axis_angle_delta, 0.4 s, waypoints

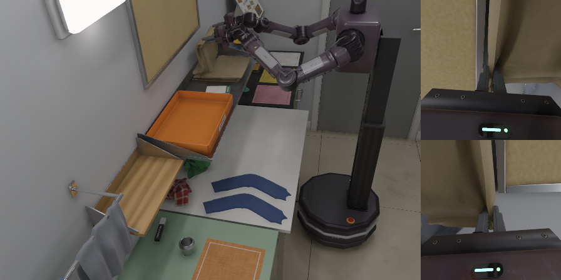R 800 -81 578, 98 0 -21, 21 0 98, 7. L 800 112 577, 98 0 -21, -21 0 -98, 7. Base. Camera 156 1899 1324, 28 -75 -59, -95 -29 -8

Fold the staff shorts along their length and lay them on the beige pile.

right position: -2.3 -0.1 -2.3; rotation: 0.23 -0.76 -0.61 0.1; gripper: 0.6
left position: -2.4 0.0 -2.2; rotation: -0.08 -0.96 0.28 0.2; gripper: 0.6
base: 0.0 0.0 0.0
